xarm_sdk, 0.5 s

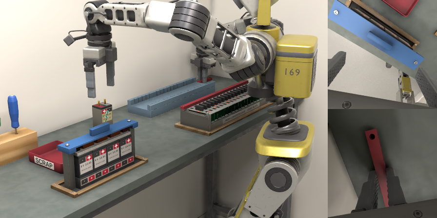R 409 -644 18, 5 -12 -99, -93 37 -9, 14. L 419 381 265, 0 0 -100, 0 -100 0, 110. Base. Camera -231 1699 687, 32 -89 -32, -94 -33 -1
right.set_servo_cartesian([408.7, -644.3, 18.2, -174.6, -5.0, -112.1])
right.set_gripper_position(109)
left.set_servo_cartesian([418.6, 381.4, 264.9, 180.0, 0.0, 0.0])
left.set_gripper_position(850)
base.move(0.0, 0.0, 0.0)

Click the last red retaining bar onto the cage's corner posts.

right.set_servo_cartesian([383.1, -708.0, 18.2, -172.2, -12.4, -113.3])
right.set_gripper_position(0)
left.set_servo_cartesian([418.7, 381.3, 264.9, 180.0, 0.0, 0.0])
base.move(-0.3, 0.0, 0.0)
